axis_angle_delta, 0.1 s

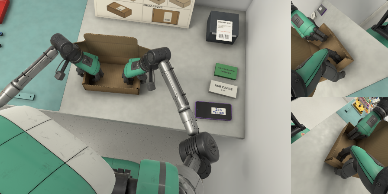R 475 -100 829, 2 -15 -99, -2 99 -15, 29, tips 15 25 124, 24 69 125, 6 68 125, -10 41 63, -21 40 57. L 470 96 824, 3 24 -97, 2 97 24, 33, tips 15 -23 124, 23 -71 125, 6 -71 125, -10 -40 66, -21 -39 59. Base. Camera 49 -169 1829, 34 2 -94, 14 -99 3

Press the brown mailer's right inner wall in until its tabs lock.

right position: 0.3 0.0 0.0; rotation: -0.90 -0.13 0.41 1.2; gripper: 0.4; thumb: 0.2 2.0 -0.6; index: -0.1 -1.0 -0.2; middle: -0.1 -1.0 -0.3; ring: 0.0 0.0 -0.1; little: 0.0 0.0 -0.1
left position: 0.0 0.0 0.0; rotation: -0.98 0.02 0.22 0.1; gripper: 3.3; thumb: 0.0 0.1 0.0; index: 0.0 0.0 0.0; middle: 0.0 0.0 0.0; ring: 0.1 -0.1 0.0; little: 0.0 0.0 0.0
base: 0.0 0.0 0.0
